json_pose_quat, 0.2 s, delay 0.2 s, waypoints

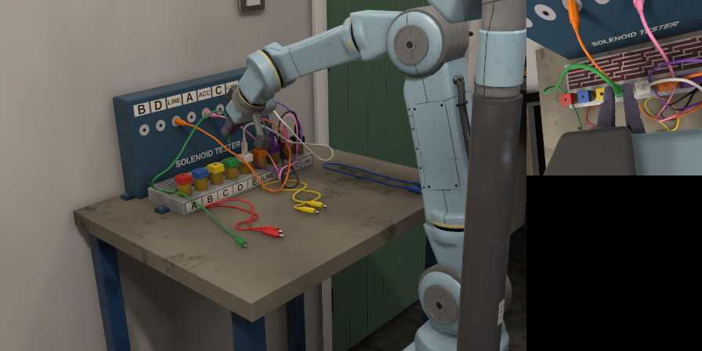R 599 21 144, 69 1 -72, 1 -100 -1, 11. Camera -374 836 504, 69 -64 -34, -70 -72 -5
{"arm": {"position": [0.599, 0.021, 0.144], "rotation": [0.005, -0.928, -0.002, -0.373], "gripper": 0.011}}

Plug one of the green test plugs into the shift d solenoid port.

{"arm": {"position": [0.598, 0.022, 0.144], "gripper": 0.000}}
